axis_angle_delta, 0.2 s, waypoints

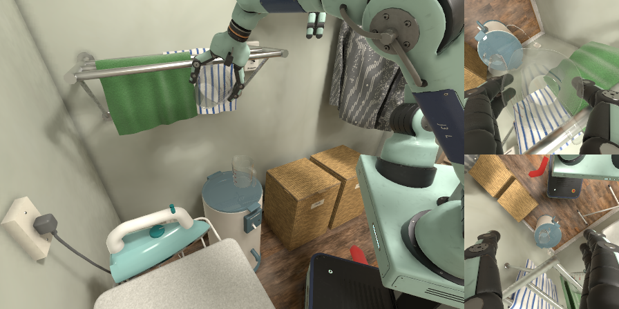R 432 -311 1389, 0 0 -100, 0 100 0, 152, tips 0 -92 177, 15 90 178, -15 90 178. L 720 -30 1250, 53 -18 -83, 81 40 44, 111, tips 0 70 177, 15 -63 179, -15 -64 178. Camera 423 614 1425, 30 -79 -53, -94 -33 -4

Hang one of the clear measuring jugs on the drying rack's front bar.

right position: 0.0 0.0 0.0
left position: -1.3 1.2 0.9; rotation: -0.99 -0.10 -0.05 0.3; gripper: 12.5; thumb: 0.0 0.8 0.0; index: 0.0 -1.0 0.0; middle: 0.0 -0.9 0.0
